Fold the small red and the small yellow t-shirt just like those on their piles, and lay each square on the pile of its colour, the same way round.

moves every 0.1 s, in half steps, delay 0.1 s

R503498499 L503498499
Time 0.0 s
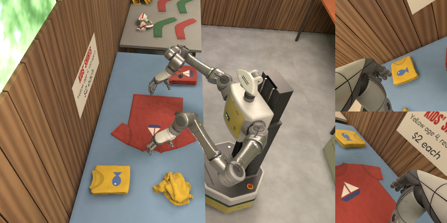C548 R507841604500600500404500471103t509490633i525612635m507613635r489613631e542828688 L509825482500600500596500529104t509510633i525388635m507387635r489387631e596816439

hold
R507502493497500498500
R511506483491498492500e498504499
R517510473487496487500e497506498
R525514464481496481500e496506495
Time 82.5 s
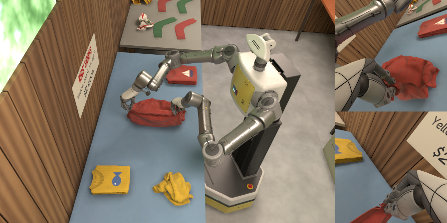C548 R459849566501600500407501462000t517542635i525555636m510558637r489551632e528816650 L535849562500600499571499429000t520443629i527434637m505444634r489447631e576807458

R501552446t507548471 L501554446500494500500t503473482
R500552448t507548471 L501554446t503473482
R499550450t507548471 L502552449499496502500t503473482
R501550451t507548471 L502550449499494502500t503473482
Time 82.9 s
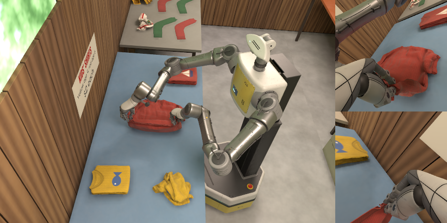C548 R458861554501600500407501462000t517542635i525555636m510558637r489551632e529821639 L535861550500600499573499432000t520443629i527434637m505444634r489447631e586814451

R502550449t507548471 L500550448500494500500t503473482
R500550448t507548471 L500552448500494500500t503473482
R500550448t507548471 L500550448500494500500t503473482
R499548450t507548471e505510439 L500550448500494500500t503473482
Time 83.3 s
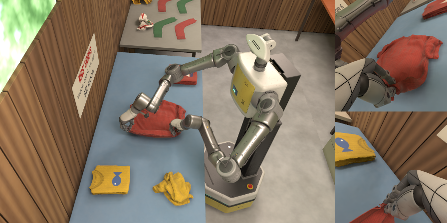C548 R458873543501600500407501462000t517542635i525555636m510558637r489551632e530826627 L535872538500600499576499435000t520443629i527434637m505444634r489447631e596819445

R500548448t507548471 L498550447500494500500t503473482
R500546448t507548471 L499548445500492500500t503473482
R500546448t507548471 L499546445499490502500t503473482
R499542450t507548471 L500542448499490502500t503473482e534508484
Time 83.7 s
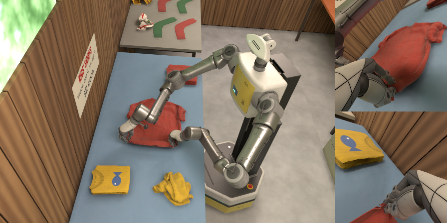C548 R457883532501600501407501462000t517542635i525555636m510558637r489551632e532828617 L534882528500600500579499439000t520443629i527434637m505444634r489446631e603822441

R500536455t507548471 L500536455500490500500t503473482
R499526464t507548471 L501528465500492500500t503473482
R502520475t507548471 L502520475499494502500t503473482
R502512485t507548471 L501512484499496502500t503473482
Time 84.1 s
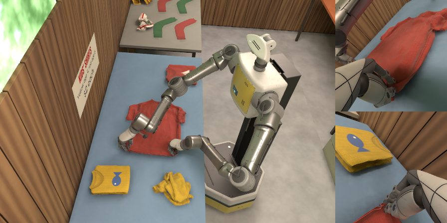C548 R457891522501600501407501462000t517542635i525555636m510558637r489551632e536828601 L534890518500600500583500444000t520443629i527434637m505444634r489446631e611824438

R500502496t507548471 Lt503473482
Rt507548471 L502500501t503473482
Rt507548471 Lt503473482
Rt507548471 L502498501t503473482
Rt507548471 Lt503473482
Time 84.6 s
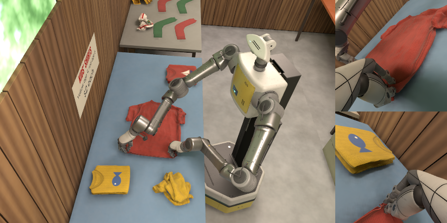C548 R457892521500600500407500462000t517542635i525555636m510558637r489551632e536828599 L534891517500600499583500445000t520443629i527434637m505444634r489446631e612825437

Rt507548471 Lt503473482
R503496507t507548471 L502498504t503473482
Rt507548471 Lt503473482
Rt507548471 Lt503473482
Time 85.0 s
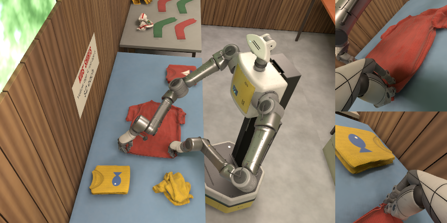C548 R457892521500600500407500462000t517542635i525555636m510558637r489551632e536828600 L534891517500600499583500445000t520443629i527434637m505444634r489446632e612825437

R502498504t507548471 L501498503t503473482
Rt507548471 Lt503473482
Rt507548471 Lt503473482
Rt507548471 Lt503473482
Rt507547472 Lt503473482
Rt505536481i495480490m496489493r500505500 Lt503473482
Rt500509494i499501498m497504497r500512500 Lt503473482
